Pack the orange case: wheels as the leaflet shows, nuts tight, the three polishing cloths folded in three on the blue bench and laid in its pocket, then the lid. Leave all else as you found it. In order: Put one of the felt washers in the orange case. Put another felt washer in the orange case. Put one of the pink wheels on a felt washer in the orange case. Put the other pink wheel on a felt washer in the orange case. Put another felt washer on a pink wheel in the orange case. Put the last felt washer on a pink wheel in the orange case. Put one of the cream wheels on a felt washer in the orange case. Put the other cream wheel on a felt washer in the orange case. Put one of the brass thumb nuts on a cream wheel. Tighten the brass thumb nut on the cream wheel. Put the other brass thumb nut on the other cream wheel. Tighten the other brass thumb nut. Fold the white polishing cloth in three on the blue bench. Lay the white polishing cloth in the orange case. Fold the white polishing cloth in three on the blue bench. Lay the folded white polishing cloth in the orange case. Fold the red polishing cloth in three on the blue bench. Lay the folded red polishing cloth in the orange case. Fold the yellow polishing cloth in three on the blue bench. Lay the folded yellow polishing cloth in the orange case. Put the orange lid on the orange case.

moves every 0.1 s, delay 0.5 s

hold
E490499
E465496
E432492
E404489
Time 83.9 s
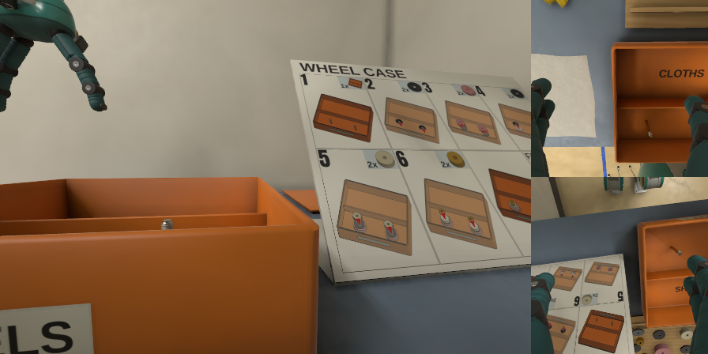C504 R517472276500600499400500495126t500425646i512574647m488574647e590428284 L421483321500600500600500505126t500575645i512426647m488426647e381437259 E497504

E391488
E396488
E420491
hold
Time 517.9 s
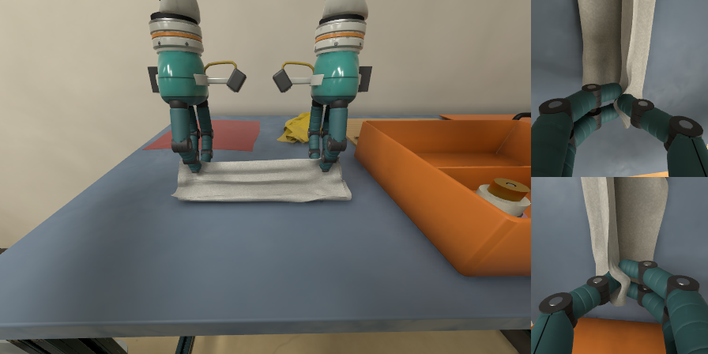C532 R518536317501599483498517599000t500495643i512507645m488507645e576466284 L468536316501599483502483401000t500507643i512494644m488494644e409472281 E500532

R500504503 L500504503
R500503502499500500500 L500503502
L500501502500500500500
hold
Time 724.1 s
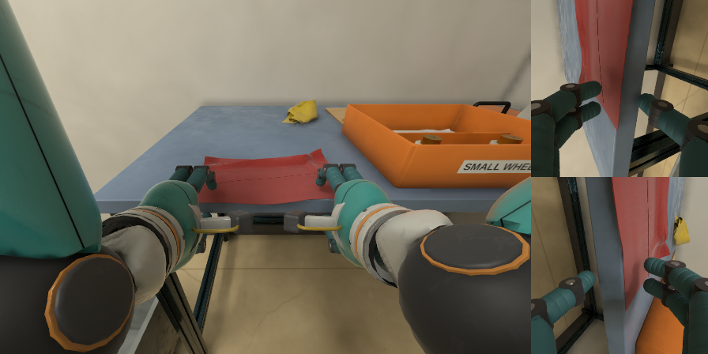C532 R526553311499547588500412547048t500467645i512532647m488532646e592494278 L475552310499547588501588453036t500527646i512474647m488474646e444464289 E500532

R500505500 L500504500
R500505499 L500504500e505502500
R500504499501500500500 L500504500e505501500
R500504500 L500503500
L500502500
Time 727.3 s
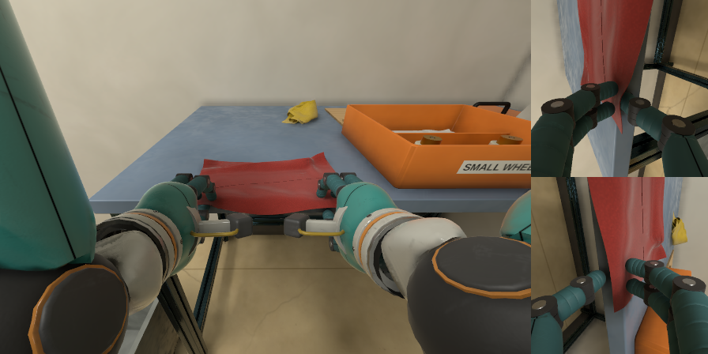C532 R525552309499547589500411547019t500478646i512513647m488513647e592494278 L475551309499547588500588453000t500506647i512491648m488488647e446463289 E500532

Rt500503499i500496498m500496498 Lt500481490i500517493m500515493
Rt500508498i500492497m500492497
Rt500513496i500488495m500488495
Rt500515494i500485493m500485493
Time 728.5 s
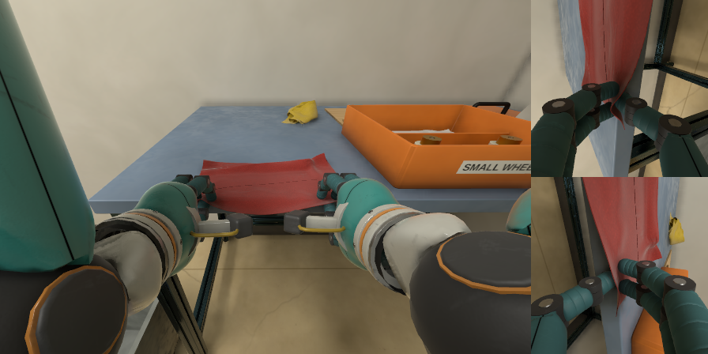C532 R526546312499546589500411546001t500488643i512507647m488506647e592489280 L476546311499547588500588453000t500503646i512492648m488491647e447458292 E500532

hold
R501503498t500501499i500492497m500492497 L500501499
R501502497 L500500498
Rt500502499i500492497
R500503499t500503499i500491497m500492497
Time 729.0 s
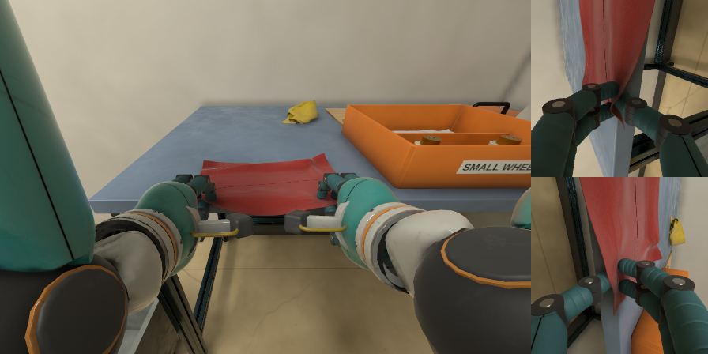C532 R526546312499546589499411546002t500487644i512506648m488506647e592488280 L476546311499547588500588453000t500503646i512492648m488491647e447458292 E500532

Rt500504499m500491497
Rt500505498i500490496m500491496
Rt500506498m500490496
Rt500507497i500489495
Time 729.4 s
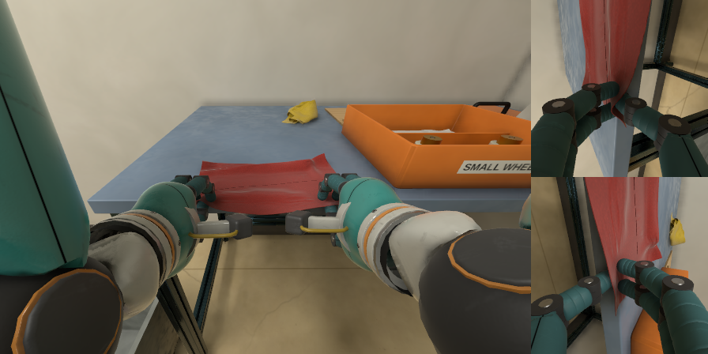C532 R526550309498547588499412547002t500486644i512505647m488505647e592493278 L475550308499547588500588453000t500503646i512492648m488493646e446463289 E500532

Ri500488495m500489495
Rt500508497
R500504499499500500500t500509496i500487494m500488494
Ri500486494m500487494
Rt500510496i500486493
Ri500485493m500487494
hold
R500503499 L500499501
R500501499 L500497502
R500500499m500487494 L500496502
R500499500 L500497501500500499500
R500498500498500500500t500510495 L500497501
R500498500 L500497501
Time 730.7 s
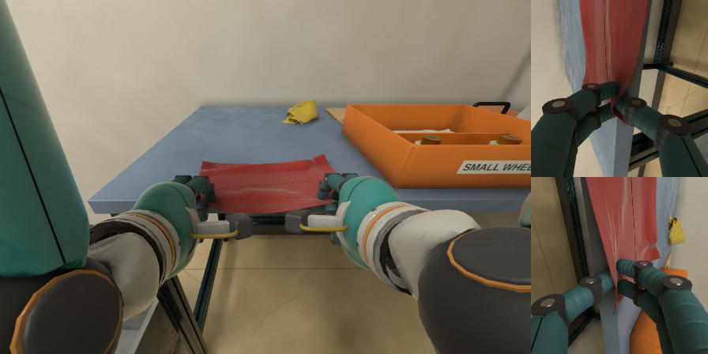C532 R525550309499546589499411546000t500488644i512505647m488503647e592493278 L476551308499547588500588453000t500503646i512492648m488493646e446463289 E500532

R501497501 L500497501499500500500
R501497501499501500500 L500497501
R500497501498501500500t500511496 L499497501499500500500
R500497501 L499497501498500500500
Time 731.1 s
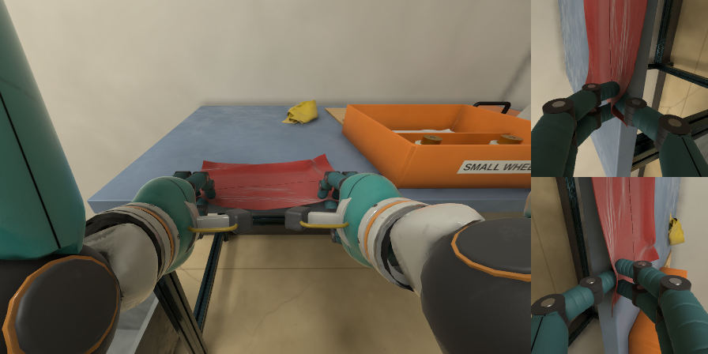C532 R525549309499547588499412547000t500488644i512503647m488502646e592493278 L476549308499547588501588453000t500503646i512492648m488493646e446461289 E500532

R500497501499500499500e500493503 L499497501
R500497501498500500500m500488494 L500498501498500501500
R500498501498500500500 L500498501
R501497501 L500497501499500500500
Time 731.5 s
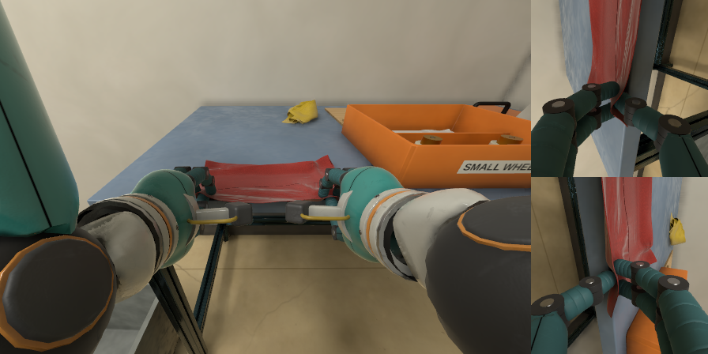C532 R525548309499549587500413549000t500488643i512501646m488502646e593491278 L476547309499548588501588452000t500503646i512492648m488493646e445459288 E500532

R500497500498500500500 L500498501498500499500
R500497500 L500498501
R500497501499500500500 L499497500499500500500
R500498501498500500500 L500497500
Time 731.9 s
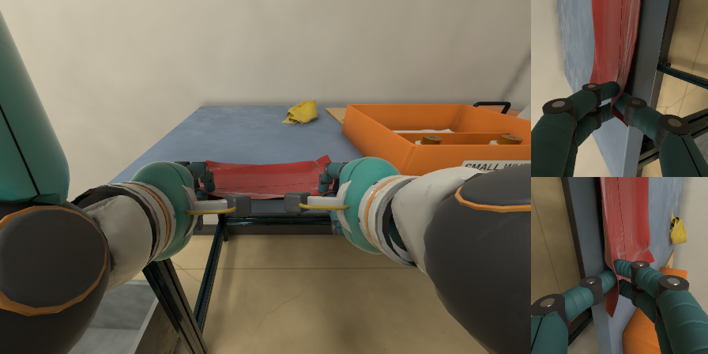C532 R525546310499551586499414551000t500488644i512501646m488502647e593489279 L475546309499550587501587450000t500503646i512492648m488493646e444457288 E500532

L500498501499500500500
hold
hold
hold
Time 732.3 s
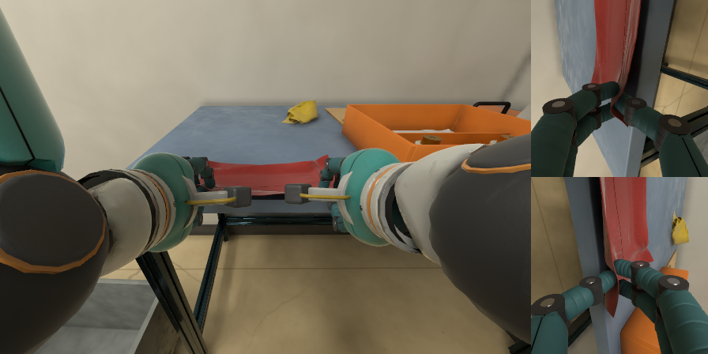C532 R525545310499553585499415553000t500488644i512501646m488502647e594487279 L476545309499552585501585448000t500503646i512492648m488493646e443454288 E500532

R501498502 L500499501499500501500
R501495504498500500500 L500496503498500501500
R500493505497500500500 L499493506497500500500
R500491507496499500500 L499491507496500500500
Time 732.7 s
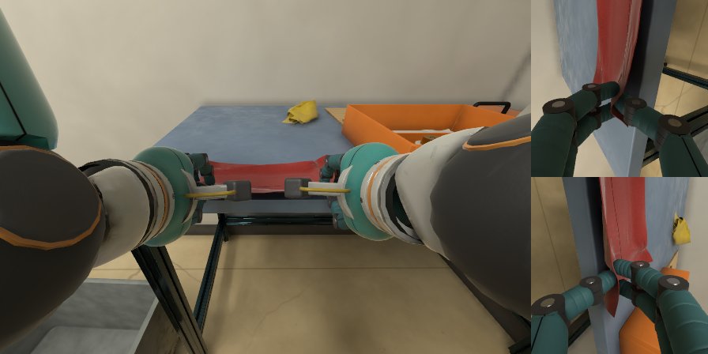C532 R525544310499554584499416554000t500488644i512501646m488502647e594487279 L476544310499553585501585447000t500502646i512492648m488493646e442453288 E500532

R500488509495499500500 L499489509495500500500
R500486511494500500500e503479502 L500486511494500500500
R500484513493500500500 L499484513492500501500
R500481514492500500500 L499482514492500501500e489468488
R500479515492500500500 L499480515492500500500
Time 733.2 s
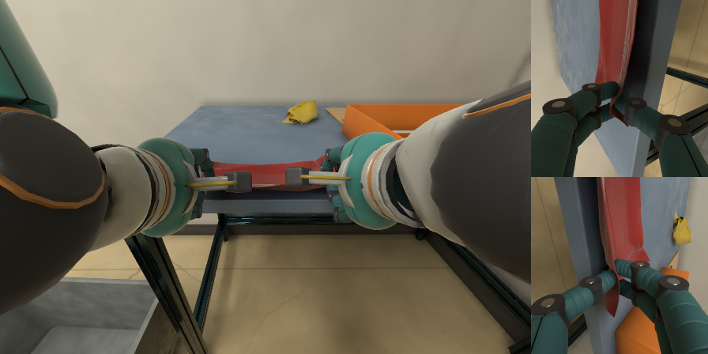C532 R525542312499557582499418557000t500488644i512501646m488502647e595483279 L475542311499556583501583444000t500502646i512492648m488493646e440447287 E500532

R501478515493500500500 L499478515492500500500e482476487
R501479515493500500500 L499478515492500500500e479481488
R500478515493500500500 L499478515493500500500e484482488
R500477515494500500500 L499477515494500500500
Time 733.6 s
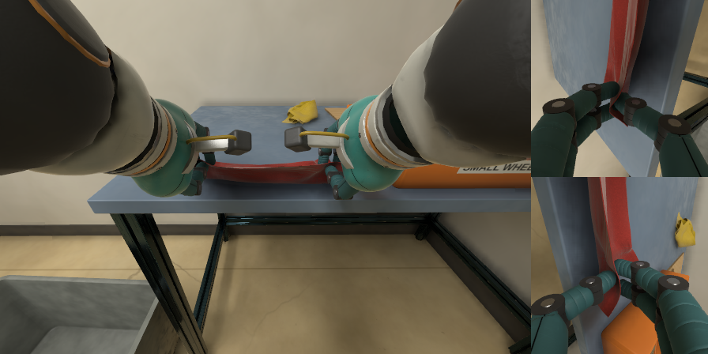C532 R525537316499563578499422563000t500488644i512501646m488502647e597476279 L475537315499563578500578437000t500502646i512492648m488493646e436439284 E500532

R500477514494500500500 L499477515494500501500
R500477514494500500500 L499478515493500501500
R500477514494500500500e497481499 L499477514493500500500e493487490
R500477512494500500500 L498477512494500500500e489493492
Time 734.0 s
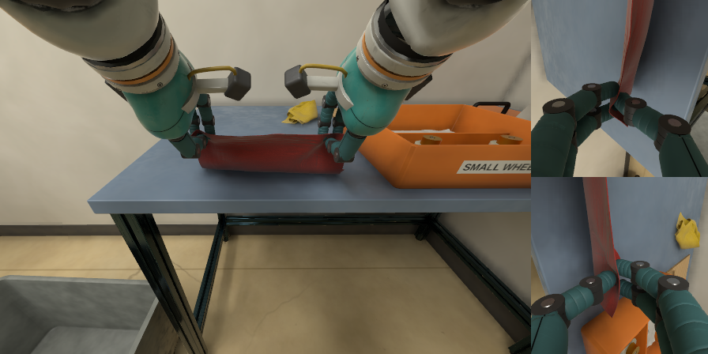C532 R525527324499572569499431572000t500488644i512501646m488502647e598464279 L475527323499572569501569428000t500502646i512492648m488493646e427426277 E500532

R500476510494499500500 L498476510494500500500e491494493
R500475507495499500500 L499475508495500500500e495491492
R501475505496500500500 L500475506496500500500
R501474503497500500500 L500474504496500500500
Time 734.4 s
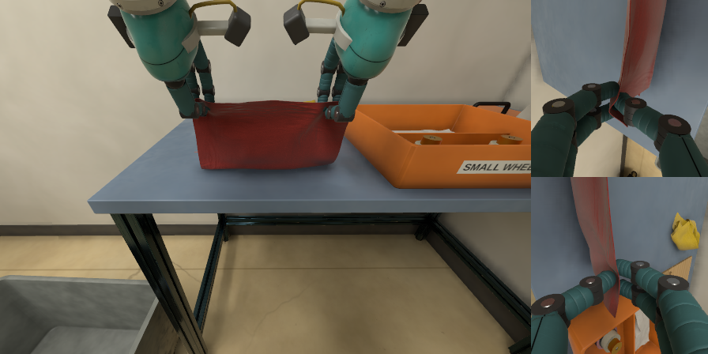C532 R525518329499578563499437578000t500488644i512501646m488502647e598459279 L475518328499578563500563422000t500502646i512492648m488493646e426420273 E500532

R501474503497500499500 L499474502496500500500
R500475502496500499500 L499475502497500501500
R500476502496500500500 L499476502497500501500
R500479502497500500500 L499479502497500500500
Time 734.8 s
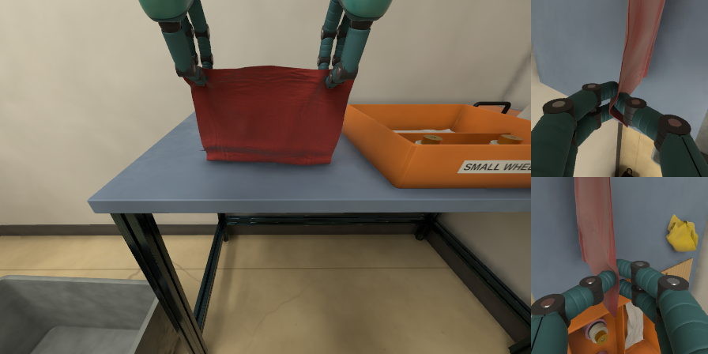C532 R525506334499583555499445583000t500488644i512501646m488502647e597450278 L475506333499583555501555417000t500502646i512492648m488493646e422415268 E500532

R501482502498500500500 L499482502497500500500
R500485502498500500500 L499485502
R500487501e497491498 L500487501498500500500
R500491501499500500500 L499490501
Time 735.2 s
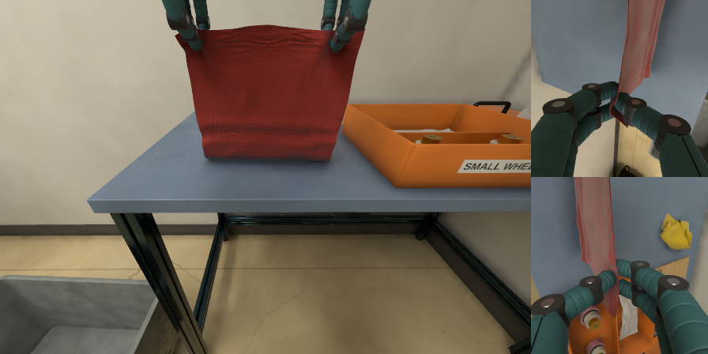C532 R525496335499586552498448586000t500488644i512501646m488502647e596446278 L475495334499586552501552414000t500502646i512492648m488493646e421412266 E500532

R501493501499500500500 L499494501
L499498501
R500499500
hold
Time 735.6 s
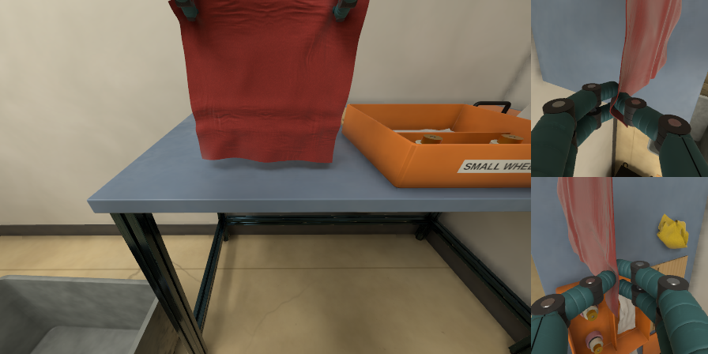C532 R525487336499588548498452588000t500488644i512501646m488502647e594442277 L475487335499588548500548412000t500502646i512492648m488493646e419411264 E500532

L500500500
hold
hold
hold
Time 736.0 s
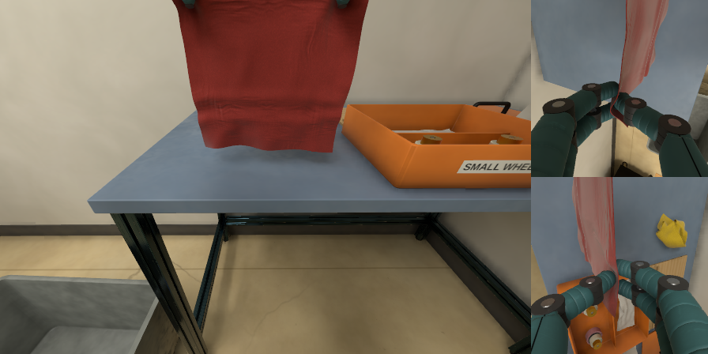C532 R525484336499588547499453588000t500488644i512501646m488502647e593440277 L475484335500588547500547412000t500502646i512492648m488493646e419411264 E500532

hold
hold
hold
hold
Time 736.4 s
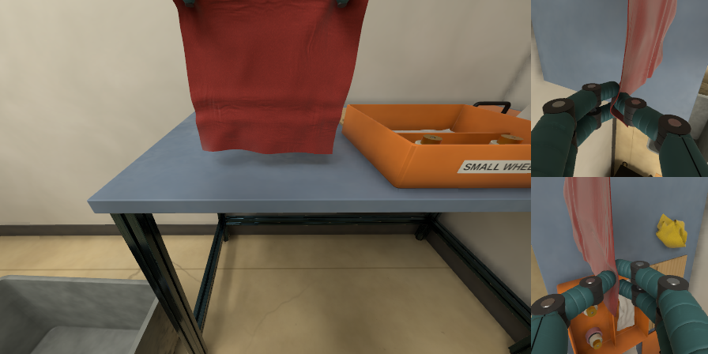C532 R525484336499588547499453588000t500488644i512501646m488502647e593440277 L475484335500588547501547412000t500502646i512492648m488493646e419411264 E500532

hold
hold
hold
hold
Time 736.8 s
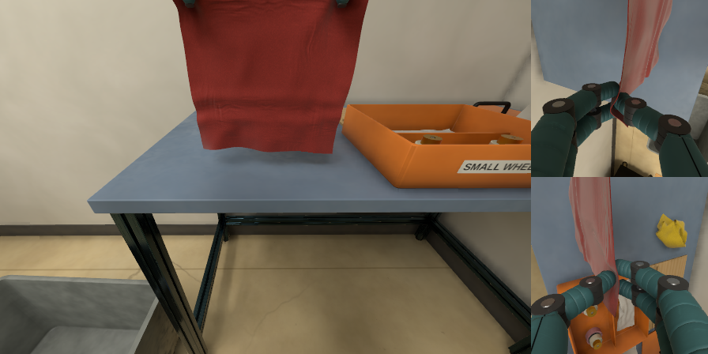C532 R525484336499588547499453588000t500488644i512501646m488502647e593440277 L475484335499588547501547412000t500502646i512492648m488493646e419411264 E500532

hold
hold
hold
hold
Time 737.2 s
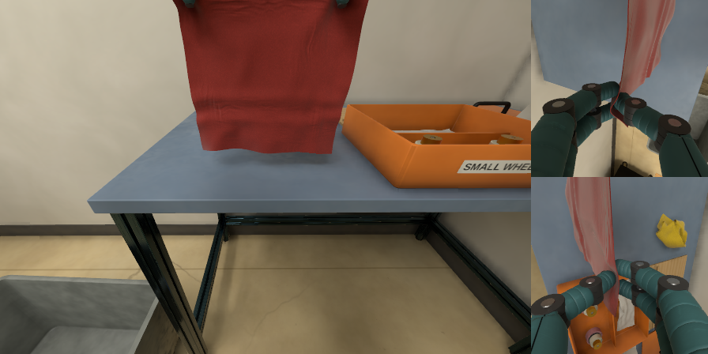C532 R525484336499588547499453588000t500488644i512501646m488502647e593440277 L475484335499588547501547412000t500502646i512492648m488493646e419411264 E500532

hold
hold
hold
R501501501 L499501500
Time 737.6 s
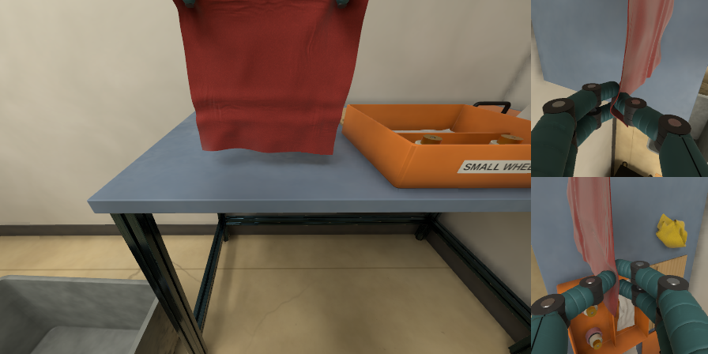C532 R525484336499588547499453588000t500488644i512501646m488502647e593440277 L475484335499588547501547412000t500502646i512492648m488493646e419411264 E500532

R500503501 L499502501
R500504501 L500504501
R500505502 L500505502
R500506502 L500507502
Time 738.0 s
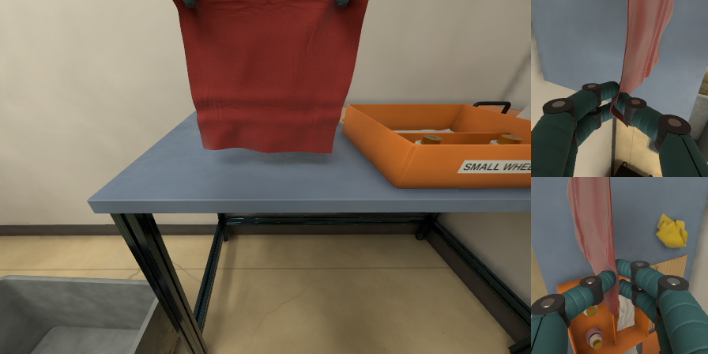C532 R525484336499588547499453588000t500488644i512501646m488502647e593440277 L475484335499588547501547412000t500502646i512492648m488493646e419411264 E500532

R500507501 L500508502500499500500e505500502
R500507499 L500509501
R501508497 L500509500
R501509496 L500510498
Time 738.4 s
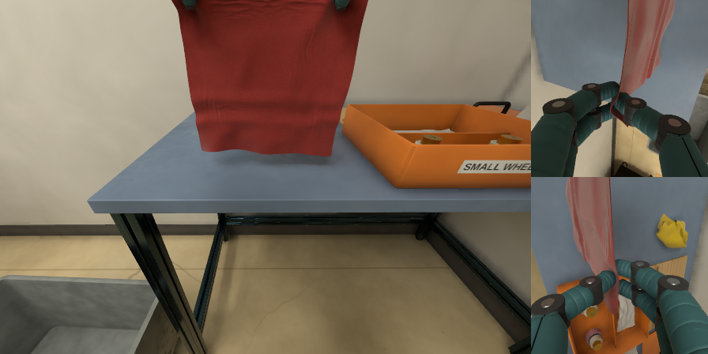C532 R525485336499588547499453588000t500488644i512501646m488502647e593441277 L475485336499588547501547412000t500502646i512492648m488493646e419411264 E500532

R500510494 L500510495
R500510492 L499511493
R501510491 L499511492
R501510489 L500511490
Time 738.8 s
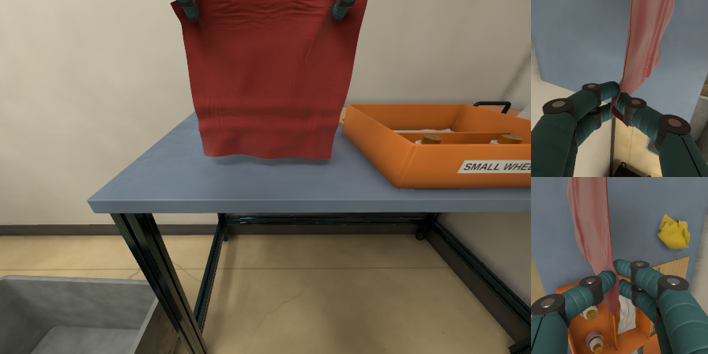C532 R525489336499588547499453588000t500488644i512501646m488502647e593443278 L475489336499588547501547412000t500502646i512492648m488493646e421412265 E500532

R501510488 L500510488
R501509489 L500509488
R500509489 L500509488
R500509488 L500510488
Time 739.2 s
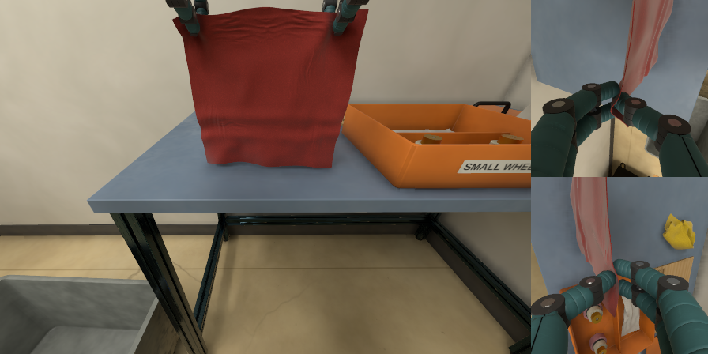C532 R525492334499588547499453588000t500488644i512501646m488502647e594444278 L475493334499588547501547412000t500502646i512492648m488493646e420412266 E500532

R500509488 L500510488e502497498
R501509488 L500509488
R501509488 L500509487
R500510488 L500510488
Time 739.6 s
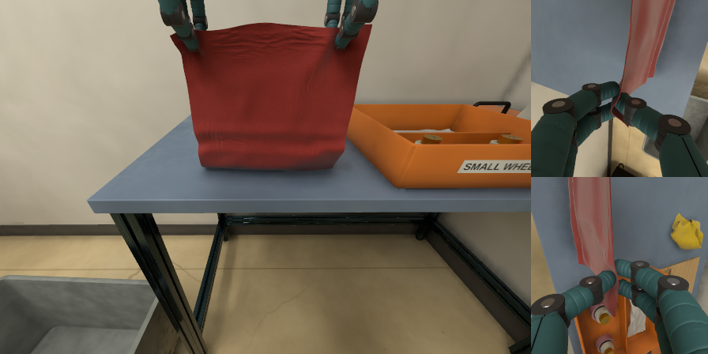C532 R525497329499588547499453588000t500488644i512501646m488502647e597446277 L475497329499588547501547412000t500502646i512492648m488493646e420412265 E500532

R500510489 L500510488
R500510489e501500500 L500510488
R501510489 L500510488
R501509489 L500510489
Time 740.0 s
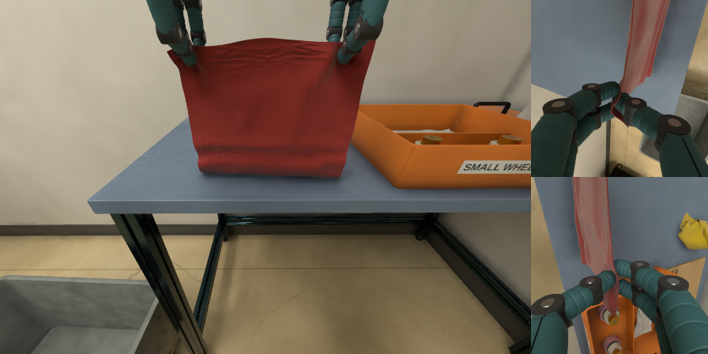C532 R525501323499588547499453588000t500488644i512501646m488502647e598447276 L475502323499588547502547412000t500502646i512492648m488493646e420412265 E500532

R500509490 L500509490
R500510494 L500511492500500500500
R500510499 L500510496e504502503
R500509506 L500510503e505503504
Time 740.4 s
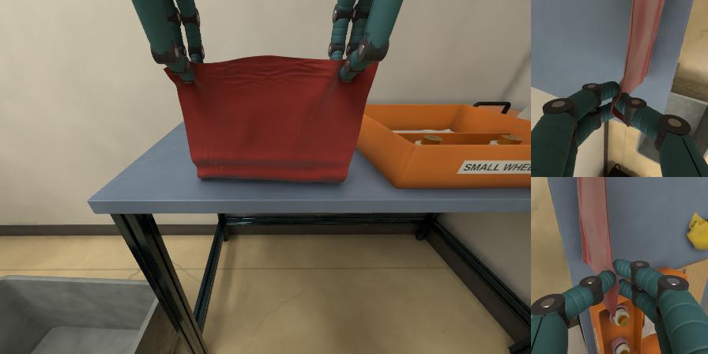C532 R525506318499588547499453588000t500488644i512501646m488502647e599448276 L475507318499589546502546411000t500502646i512492648m488493646e421412265 E500532

R500508511 L500509510
R500509512 L499510513
R500510512 L499510513
R500508512 L500508512
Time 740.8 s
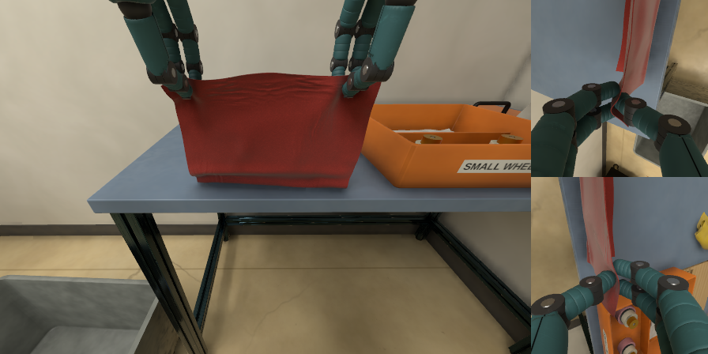C532 R525509315499588547499453588000t500488644i512501646m488502647e600450276 L476510314499588547502547412000t500502646i512492648m488493646e421412266 E500532

R501507512 L500508512
R501508511 L499508511
R500508510 L499507510
R500506509 L499507510
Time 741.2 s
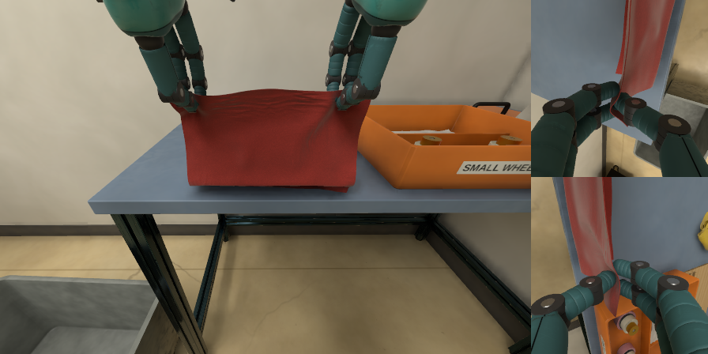C532 R525514319499588547499453588000t500488644i512501646m488502647e599453277 L475516318499589546502546411000t500502646i512492648m488493646e423416269 E500532

R500505508 L500506509
R500505507 L500505507
R500505506 L500505506
R501504505 L499504506
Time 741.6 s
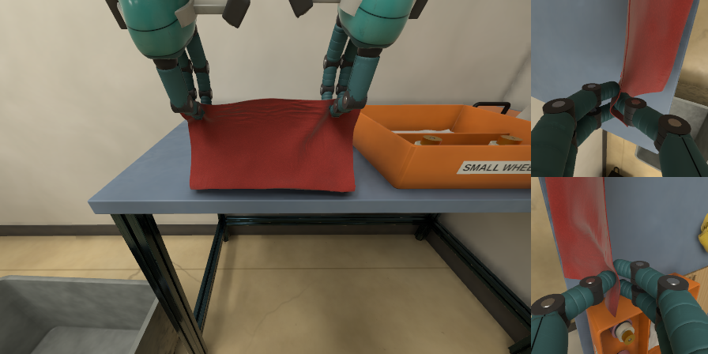C532 R525518324499588547499453588000t500488644i512501646m488502647e598456278 L475519323499588547501547412000t500502646i512492648m488493646e424420272 E500532

R501502505 L499503505
R500502504 L500502503
L500502502
R500501501
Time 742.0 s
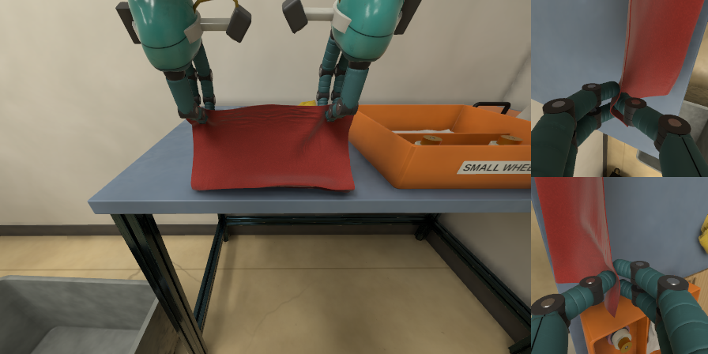C532 R525520327499588547498453588000t500488644i512501646m488502647e597457279 L475521326499588547501547412000t500502646i512492648m488493646e425421273 E500532

hold
hold
hold
hold
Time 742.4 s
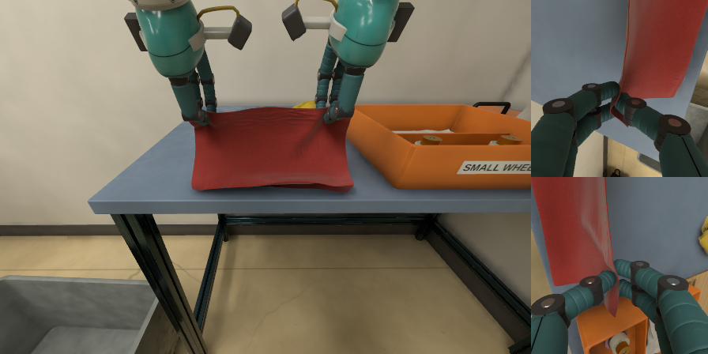C532 R525521329499588547499453588000t500488644i512501646m488502647e596458279 L475523328499588547501547412000t500502646i512492648m488493646e425423275 E500532

hold
hold
hold
hold
